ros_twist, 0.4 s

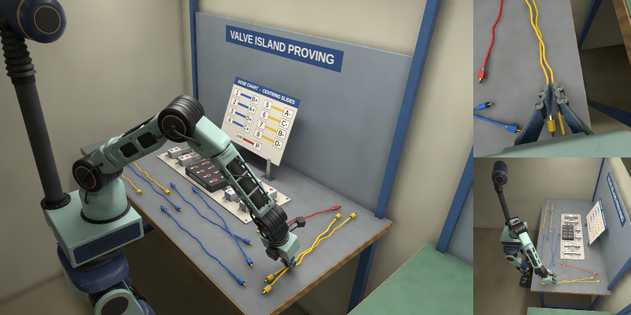R 438 -418 32, 43 7 -90, 15 -99 0, 5. Base. Camera -257 -981 899, 56 67 -48, 77 -63 2

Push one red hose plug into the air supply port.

twist: {linear: {x: 0.000, y: 0.000, z: 0.000}, angular: {x: 0.00, y: 0.00, z: 0.00}}
gripper: {position: 0.030}
cmd_vel: {linear: {x: 0.000, y: 0.000}, angular: {z: 0.000}}
